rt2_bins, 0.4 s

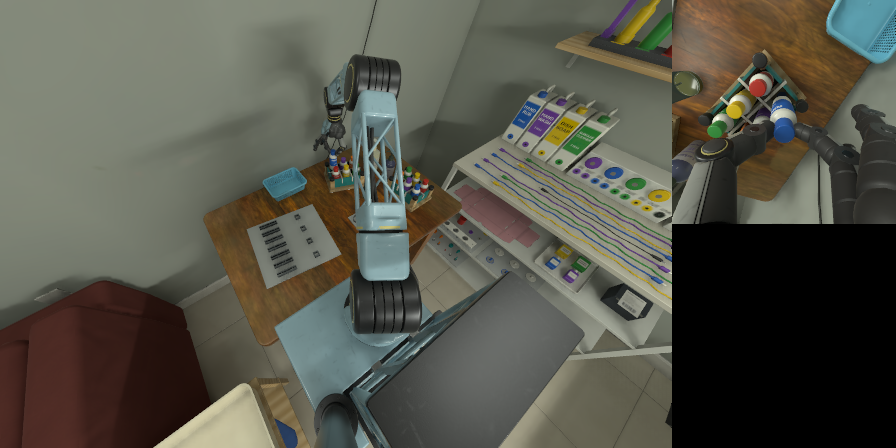R 821 -377 196, 3 1 -100, 91 41 4, 19, tips 0 -22 175, 30 95 177, 0 20 177, -30 94 177. Camera -1 163 948, 47 -32 -82, -56 -83 0

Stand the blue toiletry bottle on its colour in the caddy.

0 128 128 94 129 129 128 248 128 128 128 128 128 128 128 128 128 128 128 128
